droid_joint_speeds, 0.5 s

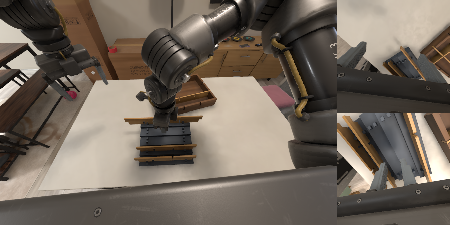R joints 118 0 -101 125 -65 16 143, 348 -12 140, 1 0 -100, 96 -29 1, 29. L joints 146 30 -126 119 -64 39 -151, 440 240 277, 0 0 -100, 60 -80 0, 110. Torso joints 669. Base. Camera 123 -7 536, 59 -5 -80, -9 -100 0

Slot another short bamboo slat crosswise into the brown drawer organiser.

[-0.12, -0.35, 0.06, 0.37, 0.03, -0.32, 0.32, 0.74, 0.00, -0.01, 0.00, 0.00, 0.00, 0.00, 0.00, 0.00, 0.000, 0.000, 0.000, 0.000]
